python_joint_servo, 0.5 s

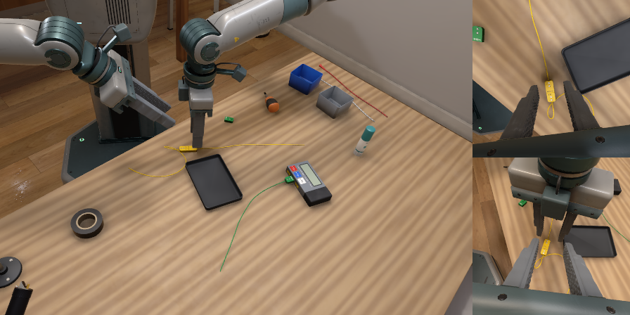R joints 97 22 -91 108 -74 47 -13, 518 143 139, -7 68 -73, 100 10 0, 41. L joints 116 44 -117 122 102 -73 -21, 510 216 57, 0 -1 -100, 100 -4 0, 41. Torso joints 543. Camera 1138 111 686, -64 22 -74, 20 97 12
right.servo_j([1.701, 0.377, -1.591, 1.884, -1.296, 0.822, -0.226])
right.gripper.move(0.041)
left.servo_j([2.019, 0.764, -2.040, 2.122, 1.772, -1.277, -0.358])
left.gripper.move(0.041)
torso.move(0.543)

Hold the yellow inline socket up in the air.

right.servo_j([1.700, 0.377, -1.592, 1.884, -1.297, 0.821, -0.227])
left.servo_j([1.970, 0.751, -2.089, 2.140, 1.695, -1.216, -0.329])
